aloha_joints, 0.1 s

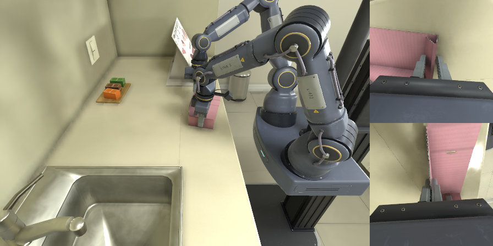R joints 8 19 16 105 -14 54 -61, 443 -168 69, 6 25 -97, -97 26 0, 1. L joints -33 38 0 99 -16 49 29, 426 -26 27, 4 -12 -99, 26 96 -10, 24. Torso joints 485. Base. Camera 489 679 555, 0 -80 -61, -100 -1 0
[-0.569, 0.666, -0.001, 1.724, -0.286, 0.863, 0.501, 0.22, 0.140, 0.337, 0.275, 1.831, -0.241, 0.946, -1.067, 0.01, 0.485, 0.000, 0.000, 0.000]

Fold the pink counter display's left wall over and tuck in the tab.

[-0.645, 0.704, -0.051, 1.706, -0.354, 0.897, 0.574, 0.22, 0.145, 0.340, 0.274, 1.836, -0.238, 0.938, -1.072, 0.00, 0.485, 0.000, 0.000, 0.000]
